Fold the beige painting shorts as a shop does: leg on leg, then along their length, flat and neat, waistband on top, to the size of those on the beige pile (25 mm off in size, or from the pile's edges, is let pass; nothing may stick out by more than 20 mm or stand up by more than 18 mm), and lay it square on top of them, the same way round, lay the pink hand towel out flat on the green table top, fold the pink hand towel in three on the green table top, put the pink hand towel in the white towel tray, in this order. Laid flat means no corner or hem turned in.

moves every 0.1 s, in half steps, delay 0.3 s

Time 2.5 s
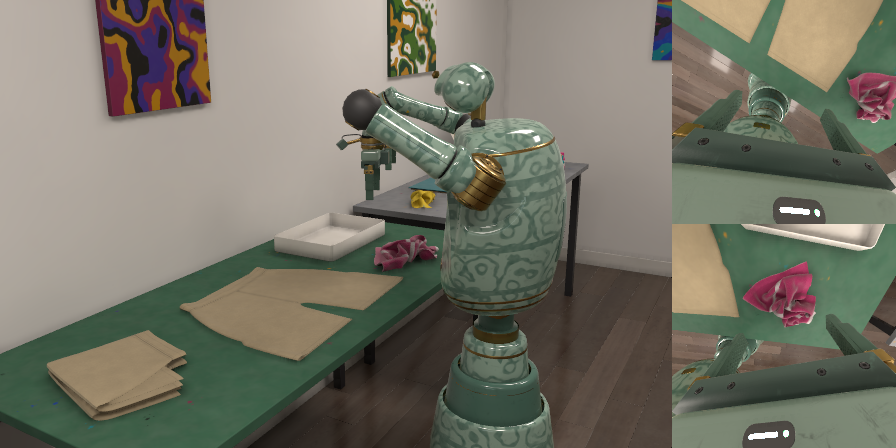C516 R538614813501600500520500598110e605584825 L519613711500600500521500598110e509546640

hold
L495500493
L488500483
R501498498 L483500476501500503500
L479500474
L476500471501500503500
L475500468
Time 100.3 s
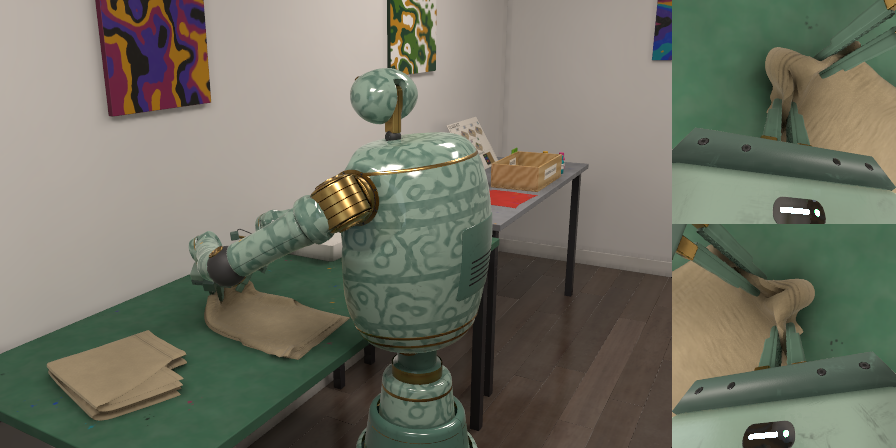C516 R418686720452585477447493584008e513624745 L406684707500585553599508488008e430629609

R529468481506500512500 L529470481508500511500
R531472482506500510500 L531472482506500510500
R528476483506500510500 L528474483506500512500
R526478483506500510500 L526478483506500510500
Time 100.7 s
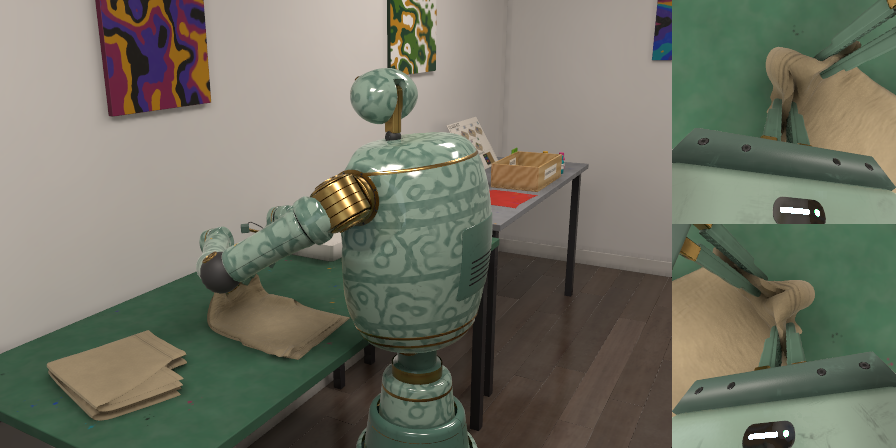C516 R423679716445581482448484584008e520622751 L411677703494581558598516488008e428629600

R526482483505500509500 L525482485505500507500
R522486486504500506500 L522484486504500506500
R519488489505500504500 L519486489504500506500
R516490490505500504500 L516490490504500506500
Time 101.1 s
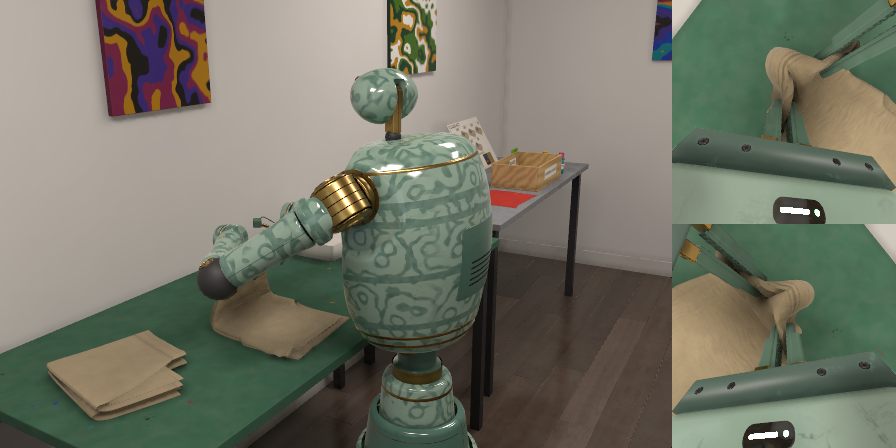C516 R430673712439578485449476583008e526623754 L418671699488578562596524489008e428630592

R514492489502500505500 L515492492502500505500
R510496494
R503498499502500501500 L504498497
hold
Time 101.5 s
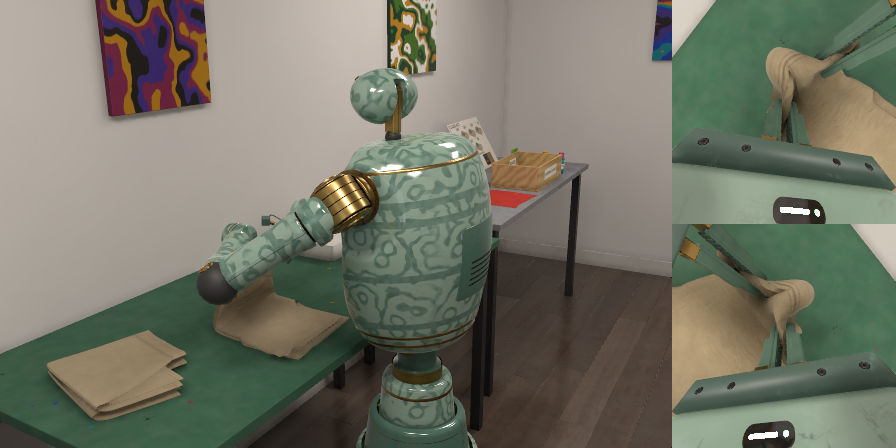C516 R434670709435575488451471582008e530624755 L422668697484575564595529490008e428631588

hold
B499500500
B492500500
L502500501501500503500 B478499500
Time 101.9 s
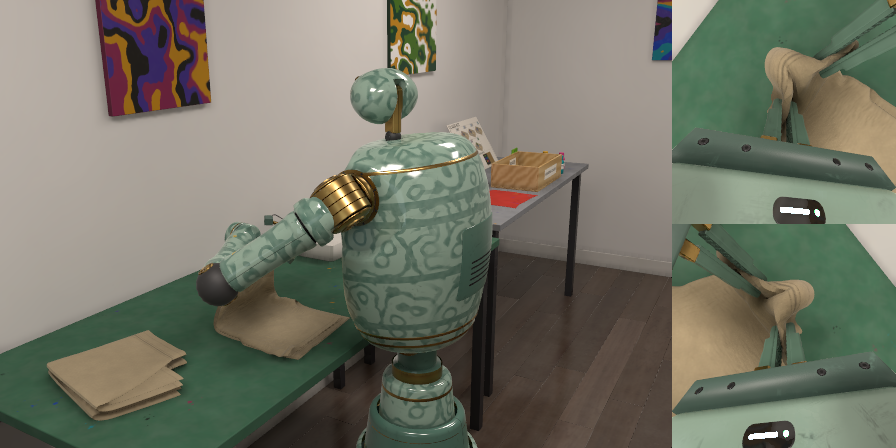C516 R435670709434575488451470582008e531624755 L423668696483575564595530490008e428631588

R506496496 L505496498 B464499500
B453499501
B446499501
B444499500
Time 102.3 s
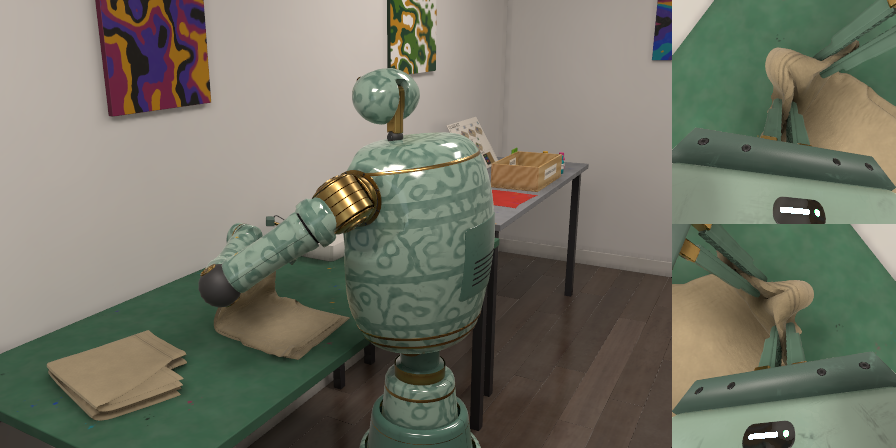C516 R438671707435575488451470582008e534624753 L426669694483575564595530490008e432631586

B448499500
B456499500
B468499500
B483499500
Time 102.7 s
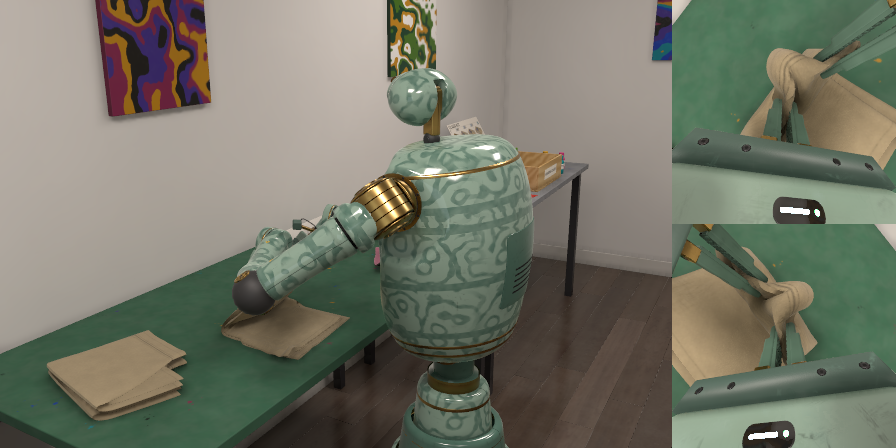C516 R458670694435575488451470582008e554624741 L446668682483575564595530490008e452631574

hold
hold
hold
hold
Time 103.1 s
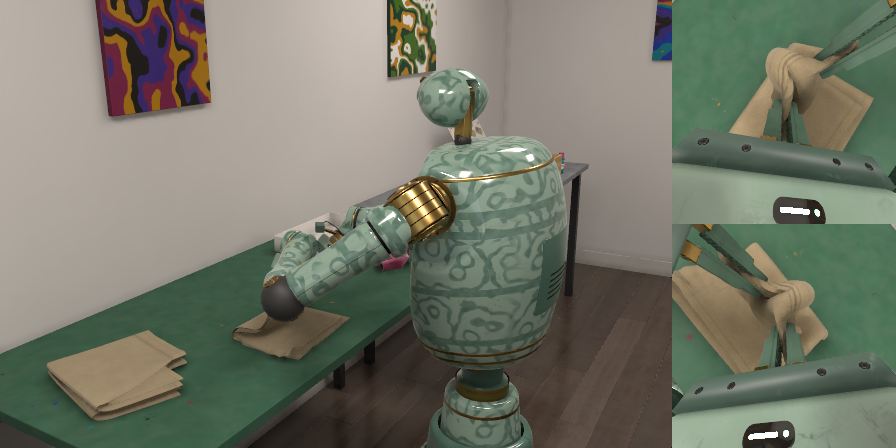C516 R471669686434574488451470582008e566624733 L460667674482574564595531490008e464631566

hold
hold
hold
hold
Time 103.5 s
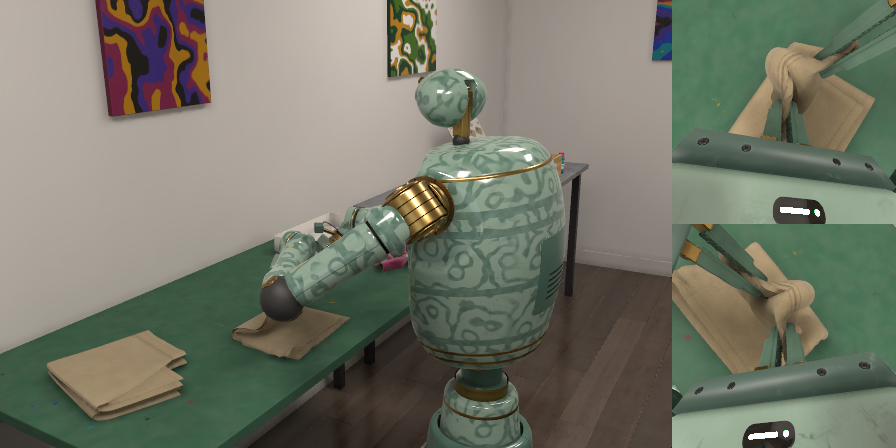C516 R471670687435575488451470582008e566624734 L459668674483575564595530490008e464631566

hold
R503500499503500504500 L503500499503500504500
R504500497504500506500 L505500498504500506500
R506502496505500507500 L507502495505500509500
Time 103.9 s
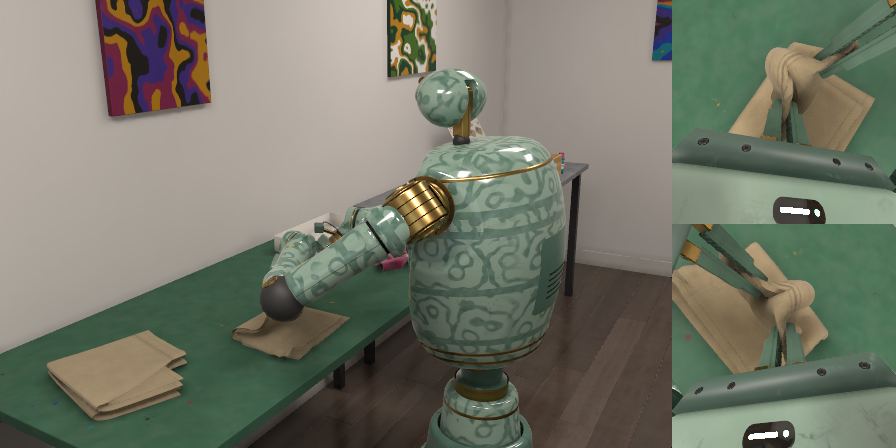C516 R471670687435575488451470582008e566624734 L459668674483575564595530490008e464631566

R508502497506500510500 L507504495505500509500
R508504497506500510500 L509504495506500510500
R508506497508500511500 L512506494507500512500
R512508494509500513500 L512506493509500513500
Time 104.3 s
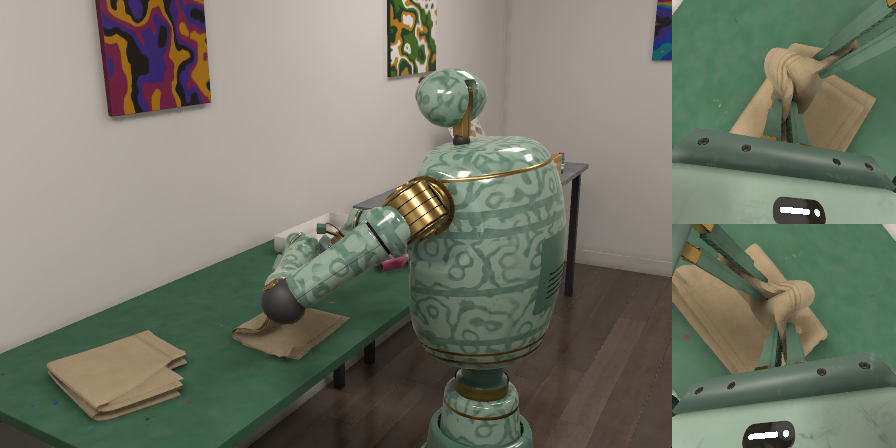C516 R471670686432573490452466581008e568626733 L460668674480572566593534491008e465633565

R513508491508502515500 L515508492509500513500
R515508492510502516500 L517508493510502516500
R518510491511500519500 L518510491511502519500
R518512491511500519500 L520512490511500519500
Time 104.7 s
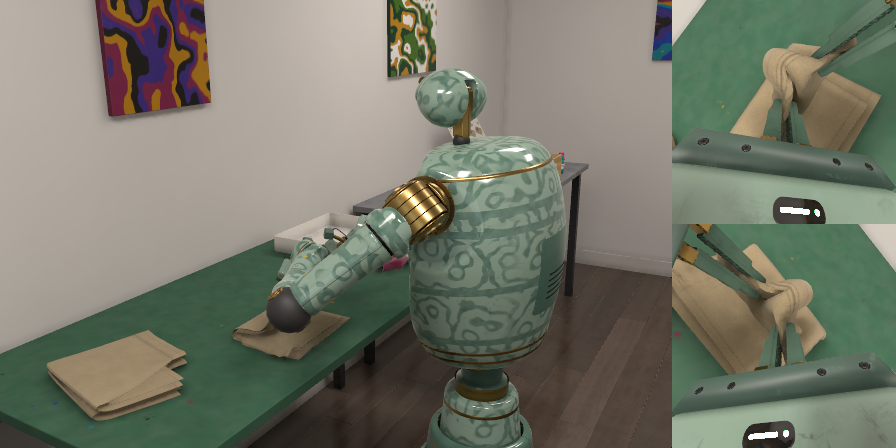C516 R473672686426567494455458578008e571630732 L462670673474567570590542493008e468636562

R520512490511500519500 L521512488511500519500
R520512490513500519500 L522512486511500519500
R521514488513500519500 L524512487511500519500
R522514486510500516500 L521514488512500517500
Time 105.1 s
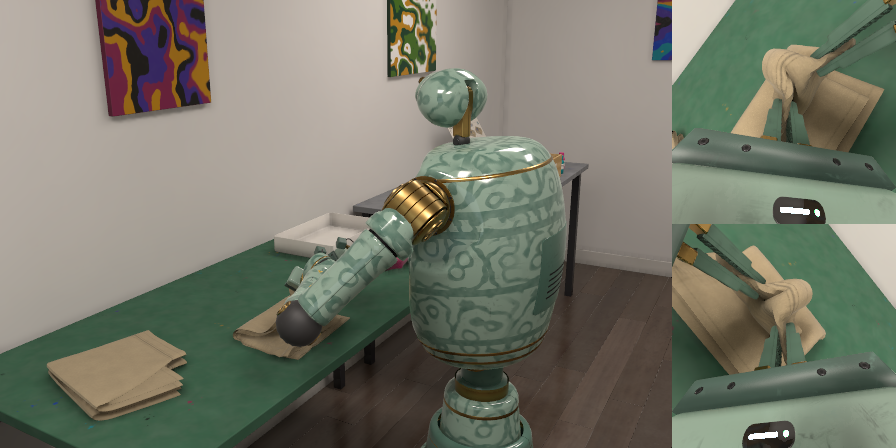C516 R477674683418557498461446575008e578636729 L465672671467557575584554496008e473642557

R521512488510502516500 L521514488510500516500
R519512489509502513500 L519512489508500515500
R518512491507500512500 L518510491507500512500
R517510493507500512500 L516510490508500511500
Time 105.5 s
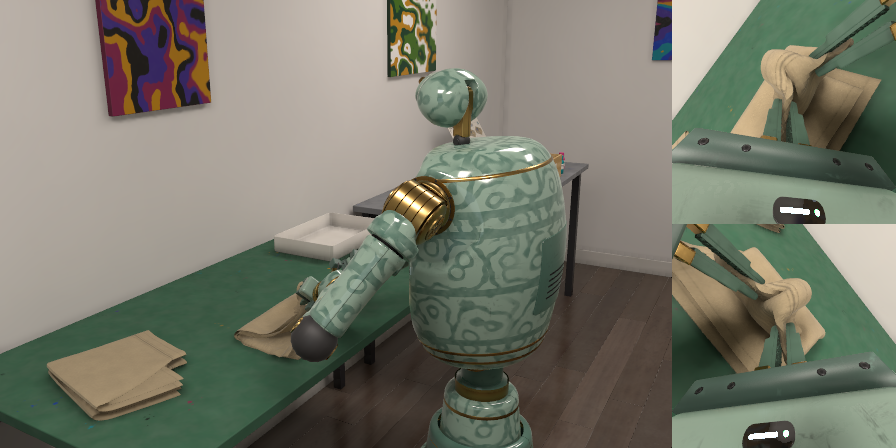C516 R481678681411546503469435570008e585643725 L470675668460546579576565502008e481648552

R514510494506500510500e512508493 L515510492506500510500
R512508493505500507500 L512508493505500509500
R512506494504500506500 L512506494504500506500
L508502497503500504500
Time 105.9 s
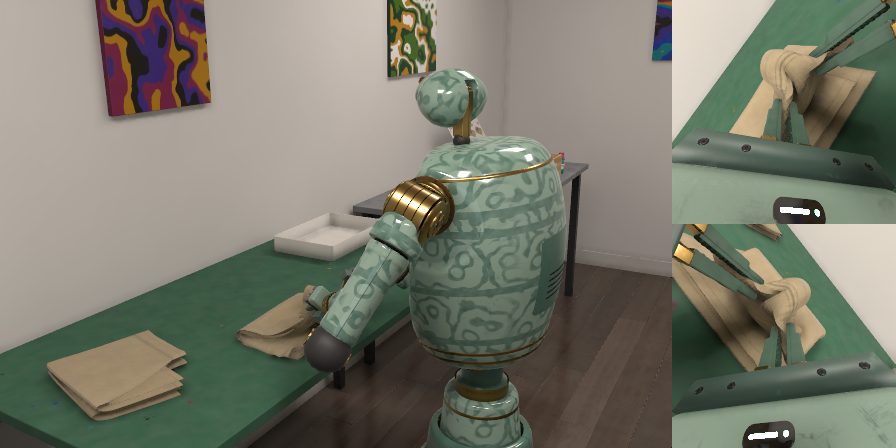C516 R485680679407537505476429566008e590647722 L474678665456537582570571506008e487651549

R504500497 L504500497
hold
hold
hold
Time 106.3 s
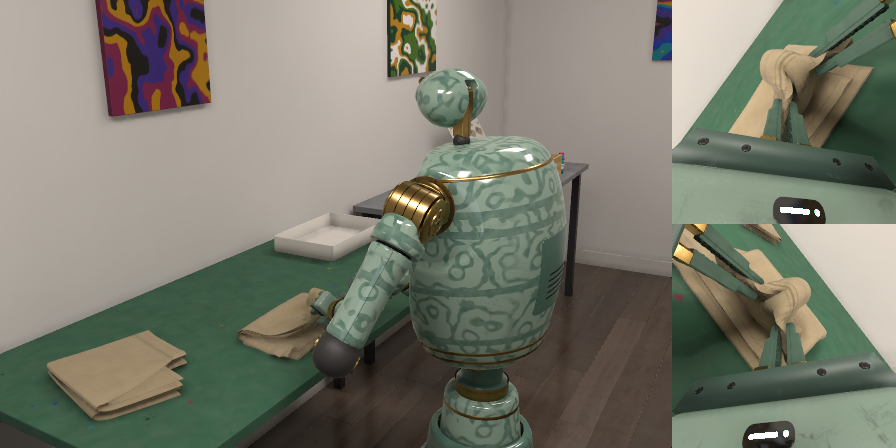C516 R488682677406532506479426564008e592648721 L476680664454533583567574508008e490653547

hold
L499498502
L497498501
hold
L500500500
hold
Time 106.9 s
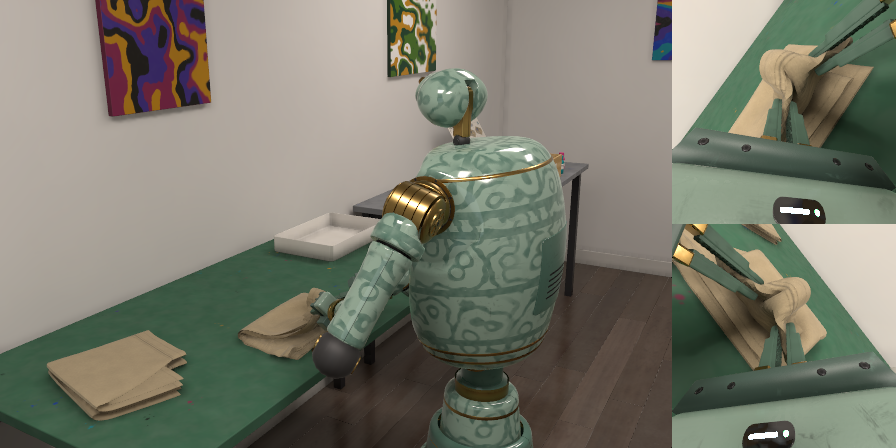C516 R488682677406533506479426564008e592648721 L476680664454533583567574508008e490653547

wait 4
R498500508 L500498504
R496500513 L500498509
R497498516 L501500512
R498498514 L501500512
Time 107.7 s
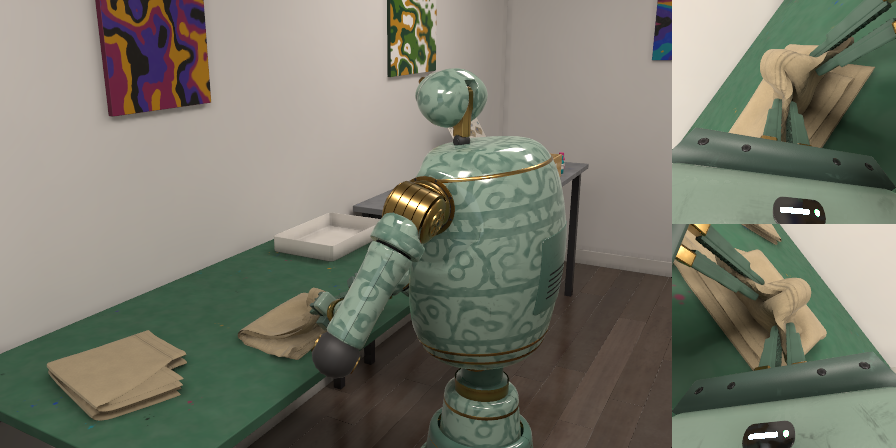C516 R488682677406533506478426564008e592648721 L476680664454533583567574508008e490653547

hold
L499498502
R500498500502502501500
hold
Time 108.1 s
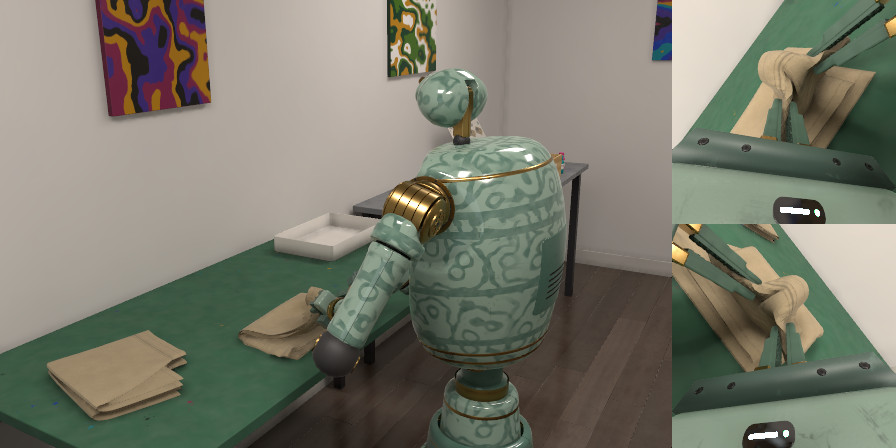C516 R487682681406533506478426564008e592647722 L476680667454533583567574508008e490654550

hold
R501500498500500500534 L502500501500500500534
hold
hold
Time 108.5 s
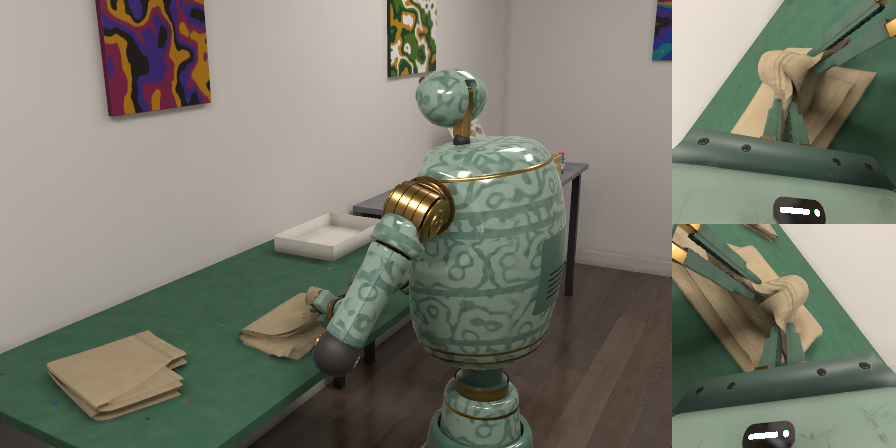C516 R487682681406532507479426564008e592647722 L476680667454533583567574508008e490654550

hold
hold
hold
R514494498 L508494488
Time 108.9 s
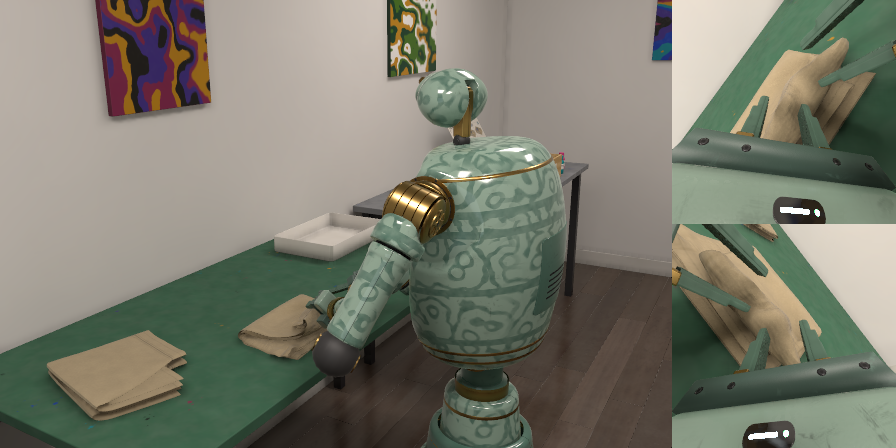C516 R487682681406532507479426564042e592647722 L476680667454533583567574508042e490654550

R526490497500500500504 L516490476500500500504
R535488497 L520486472
R539484497500500500504 L521484470500500500504
R538480498 L516478466
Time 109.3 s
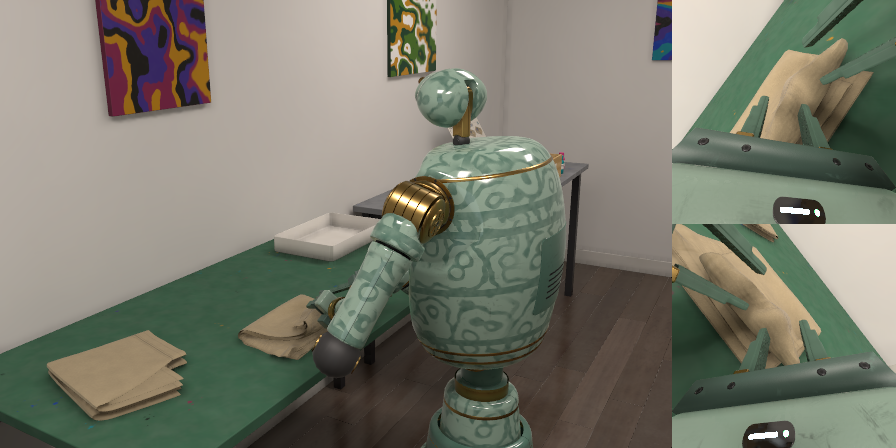C516 R489681680406533507479426564043e593647722 L477679665454533583567574508042e491654549

R535474501498500499506 L512474461499500497506
R530472508494500490500 L502472459494500490500e478470467
R524468514489500481507 L494468457489500481507
R522464519484498477500 L489464457484500477500
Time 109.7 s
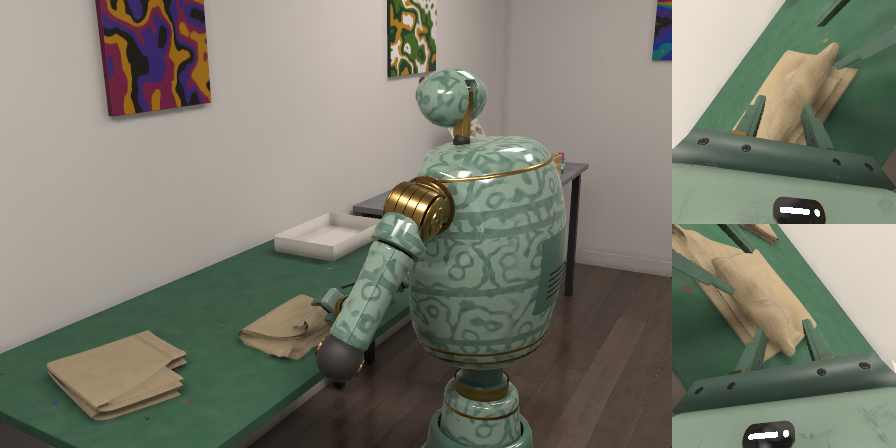C516 R497677680406533507479426564057e600645724 L481675658454533583567574508056e492652542

R524460525483498474506e502440547 L487460458483500474506
R523456531485500475500e502434547 L481456462485500475500
R520454536484500477505 L477454465484500477505
R518456537486500478500 L474456470486500478500
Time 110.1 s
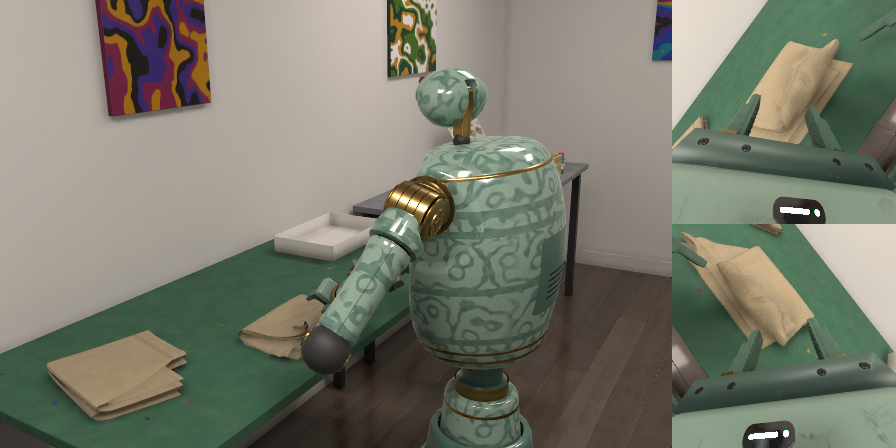C516 R503670683412547502468436570070e603638730 L480668648460547579577564501069e486644535

R517460535487500481503 L472458475487498481503
R513464533490500484500 L469462481488498483500
R512468530491500487500 L472466484491500487503
R509472527493500488500 L473472487494500488500
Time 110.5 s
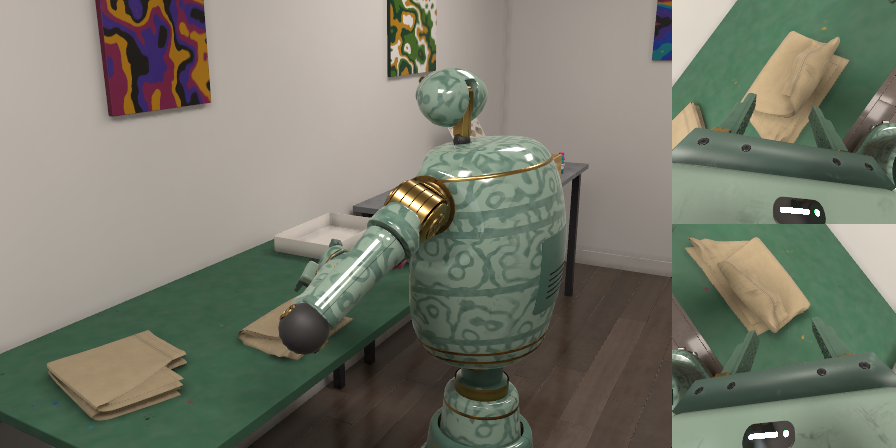C516 R507660691421561496458451577077e605623740 L475658641470561573587549495077e476632530

R506476520494500490500 L476476491495500491500
R504486511 L485486495496500494500
R503496504499500497503
R500498500500498500500
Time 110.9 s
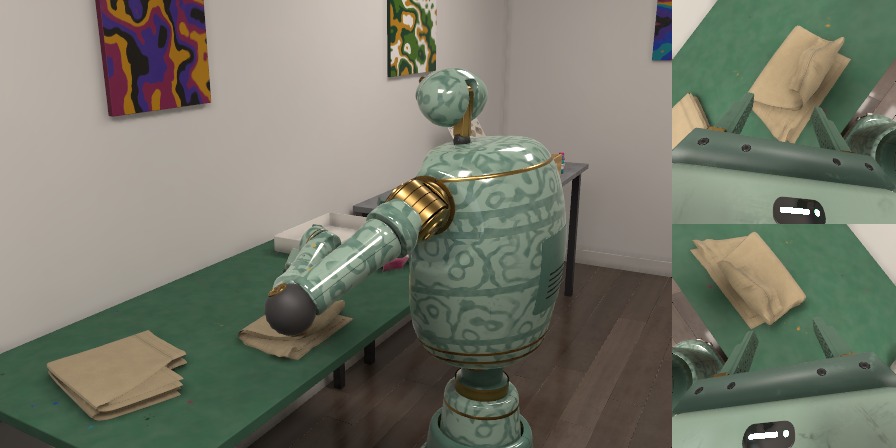C516 R509653698428568492454460580077e608612744 L469651638476568569591540492080e471621528

hold
hold
hold
hold
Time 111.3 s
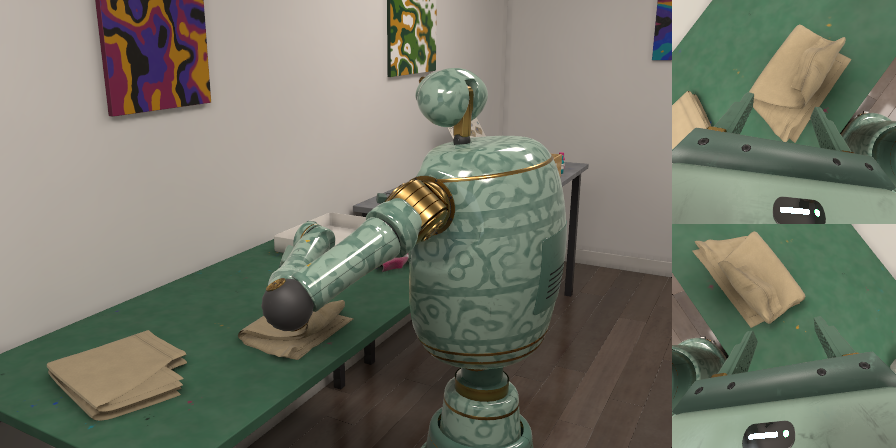C516 R510652699428569491453462580080e608609744 L467650637478569568592538492080e470619528

hold
L503500499
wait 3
R496500498499504497500
R492502498498508495500
R489502499496510494500
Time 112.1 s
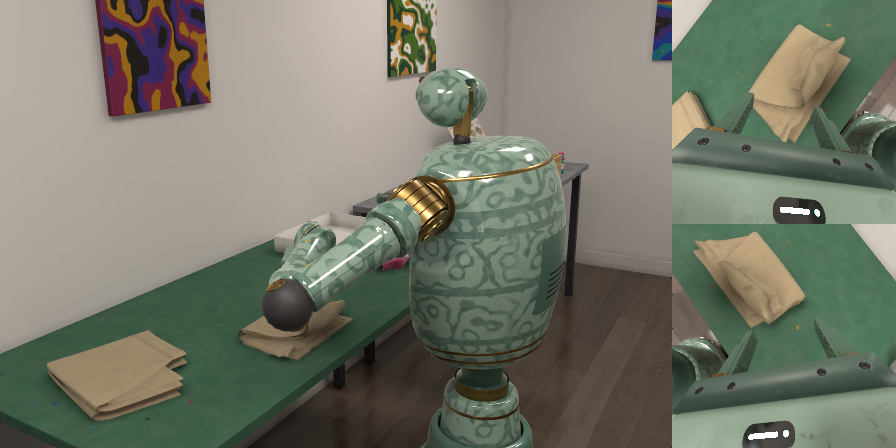C516 R510652699428569491453462580080e608609744 L468650637478569568592538492080e470619528

R487500498496508494500
R487500498496508494500
R487502498495510493500
R486502498495512491500
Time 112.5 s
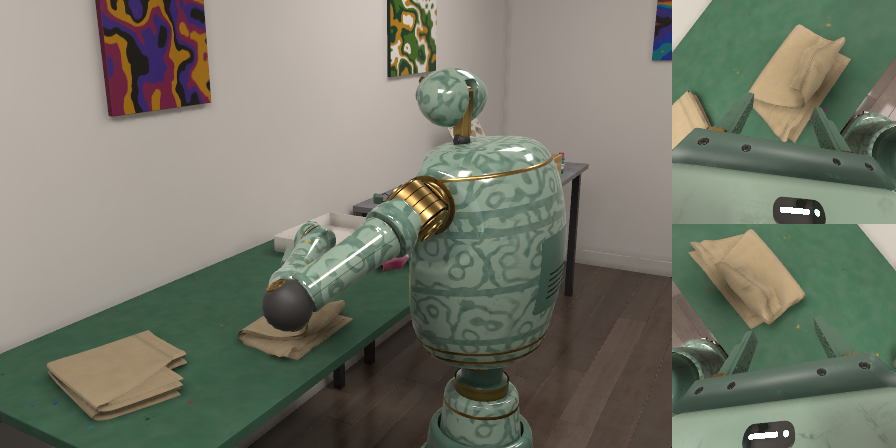C516 R508652698430571493456465582080e605611744 L468650637478569568592538492080e470619528

R484502497495512491500
R482502496495514491500
R482504496494514490503
R479504497494516490500
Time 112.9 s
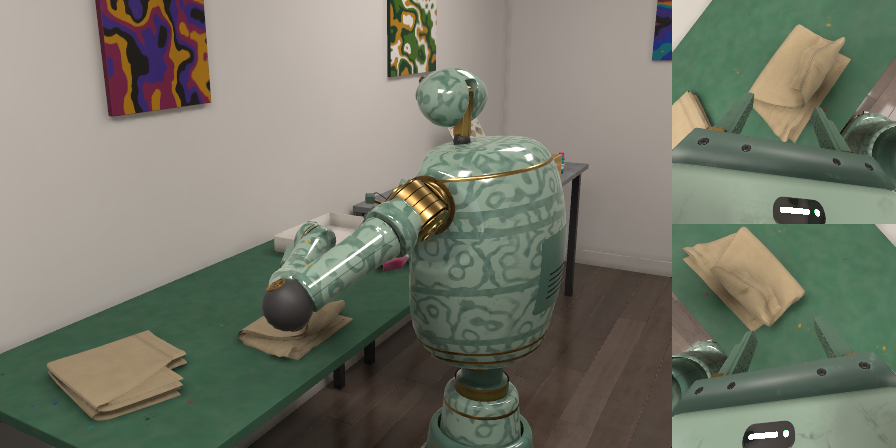C516 R505653698434575496460470587080e598613744 L468650637477569568592538492080e470619528

R478504494493516488500
R477506493493518488500
R474506494493520488500
R475508492492520485500
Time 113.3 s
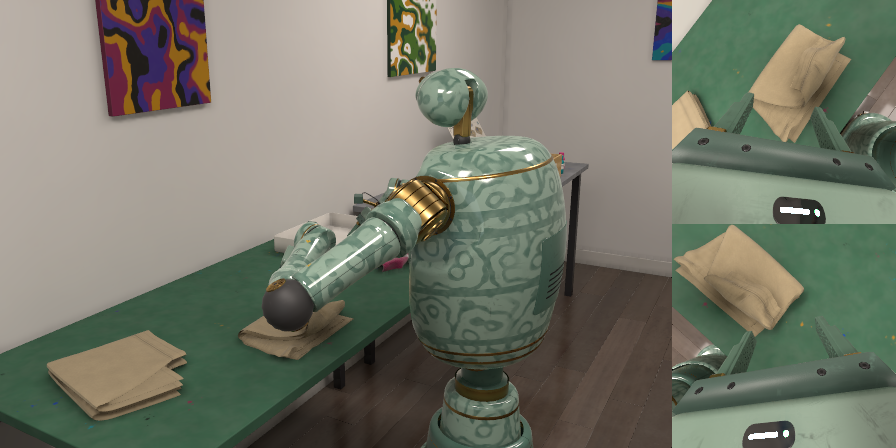C516 R500654697440580499468477592083e589615743 L468650637477569568592538492080e470619528

R473510492490520484503
R471510491490522484500
R471512491492522485500
R469512490492522485500
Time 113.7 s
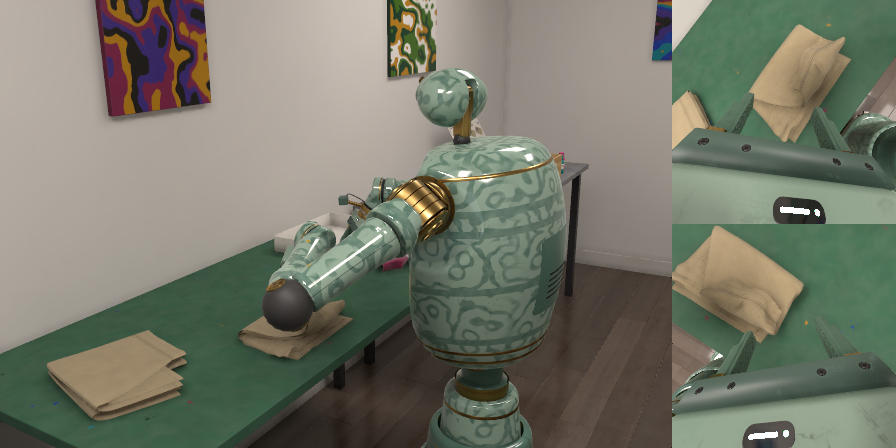C516 R495656696449586503480485597083e578615741 L468650637477569568592538492080e470619528

R470512488490524484500
R470514488490524484500
R470516488490522484503
R468516487490522484500
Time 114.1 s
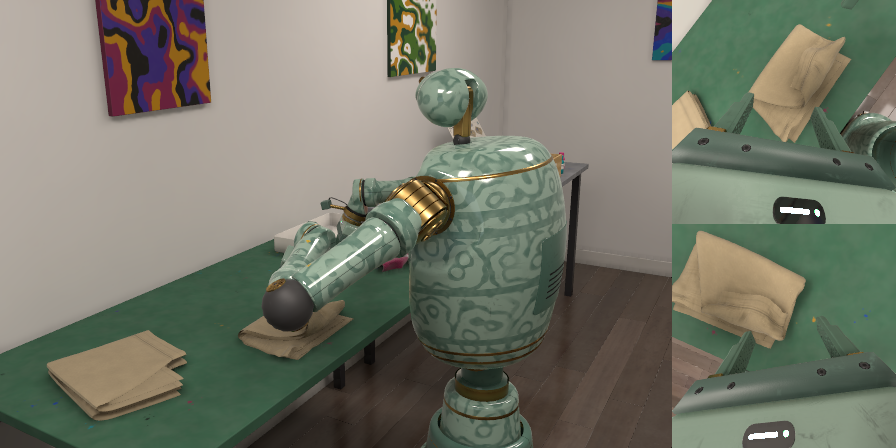C516 R488659694460592504496494600086e565615737 L468650637477569568592538492080e470619528

R471516486490522484500
R471518486489522486500
R473518487491522487500
R475518488493520488500
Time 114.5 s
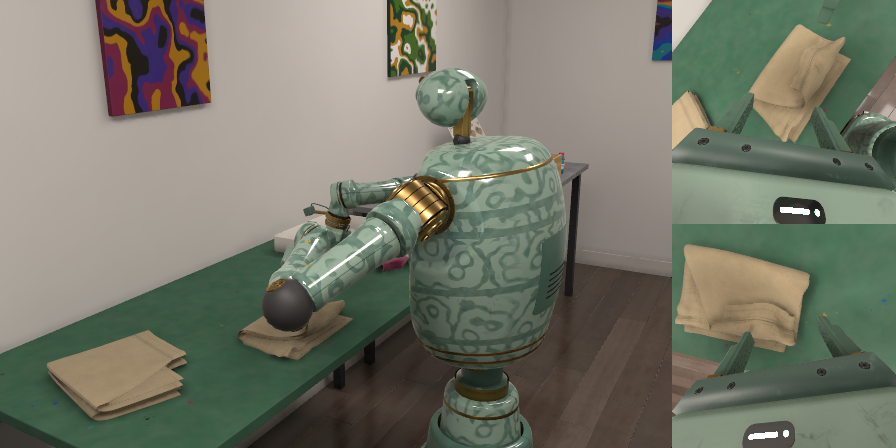C516 R481662691473596503514501599089e554614732 L468650637477569568592538492080e470619528

R475518488493520488500
R473524487495520487500
R471532486499518488500
R473538487501516489500
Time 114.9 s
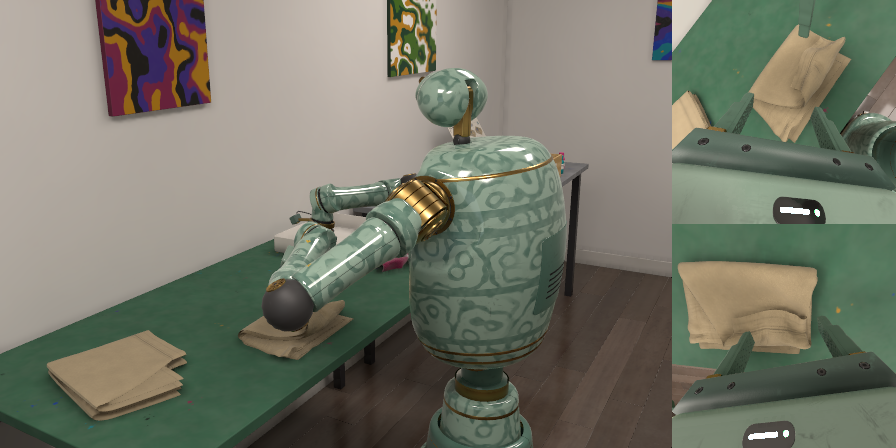C516 R475667688484599500531505595089e546614725 L468650637477569568592538492080e470619528

R478542490501516489500
R484542492502514492500
R487538494501512494500
R493534497500508496500
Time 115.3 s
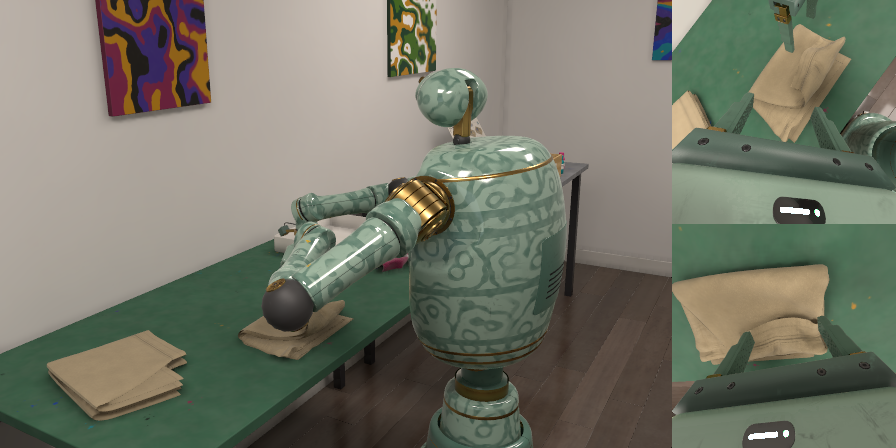C516 R468674686494600499545503589089e537615716 L468650637477569568592538492080e470619528

R499532497501506498500
R503528499
R503526499
R503526499
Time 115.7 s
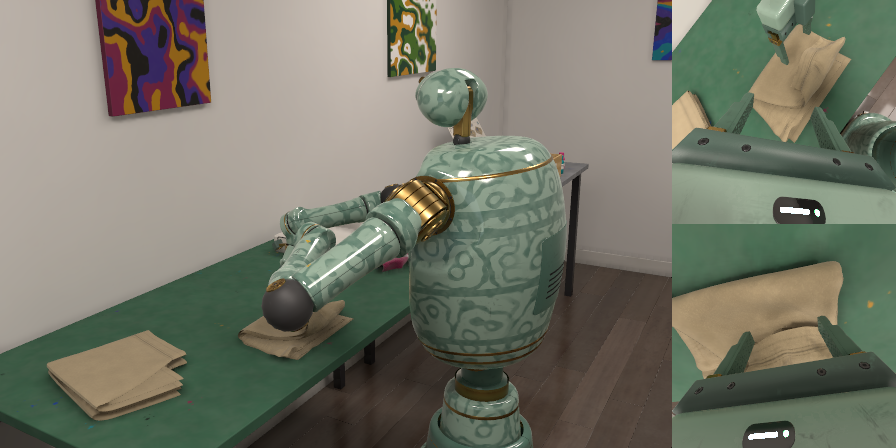C516 R466683684500600500553500585089e533618708 L468650637478569568592538492080e470619528

R503524499
R501514498
hold
hold
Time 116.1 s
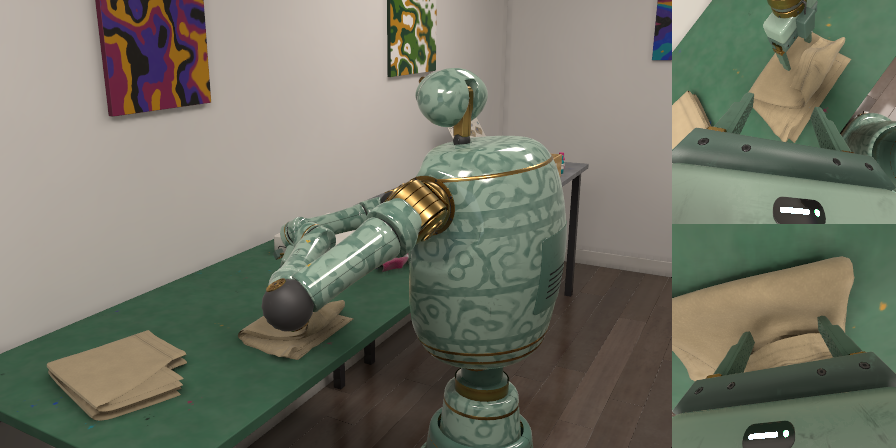C516 R466689684501600500554499584089e533621706 L468650637478569568592538492080e470619528

hold
R508498497
R512498494
R512498493
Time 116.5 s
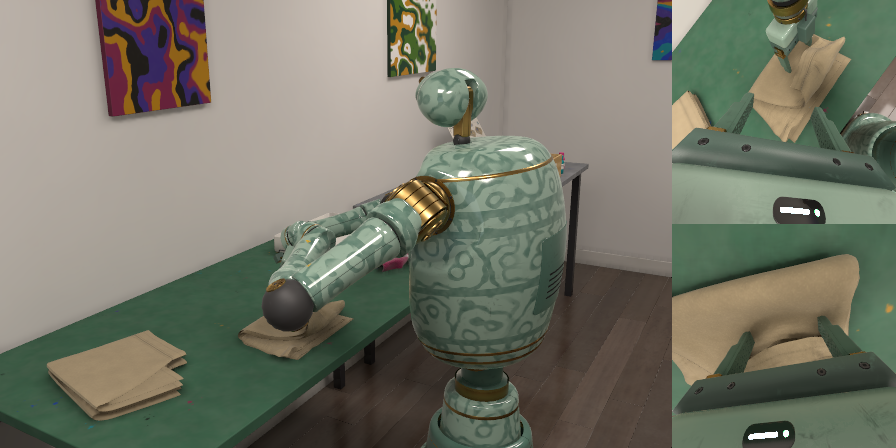C516 R466691684500600500554500584089e533622705 L468650637478569568592538492080e470619528

R515496492
R516496490
R516498490
R519498489498498499500
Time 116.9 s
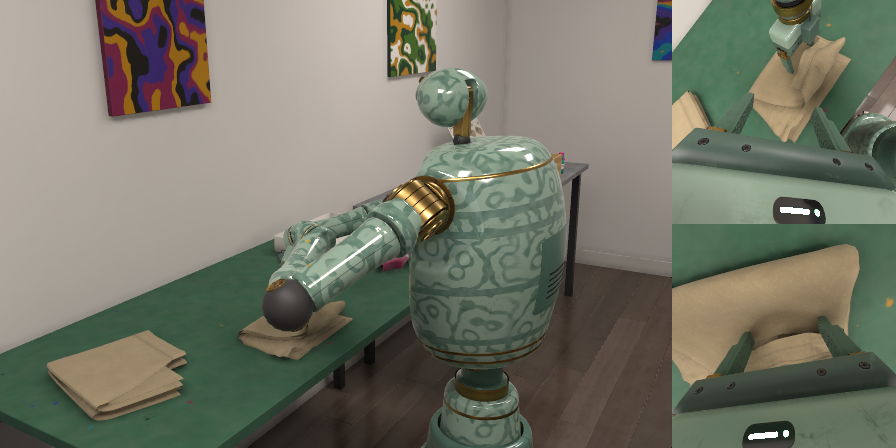C516 R468691683500600500554500584089e535622707 L468650637478569568592538492080e470619528

R519496489
R521496488500500500500
R522496486
R525496485
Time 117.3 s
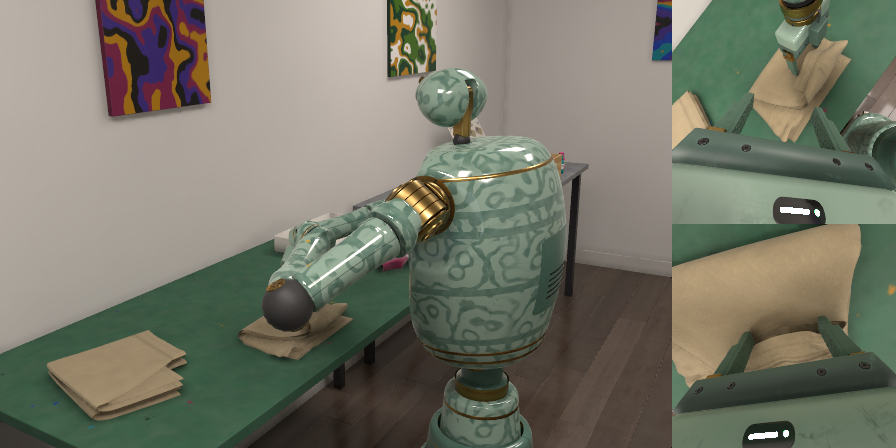C516 R472690680500600500553500585089e537623709 L468650637478569568592538492080e470619528

R526496483
R527496482
R529496481
R532494480
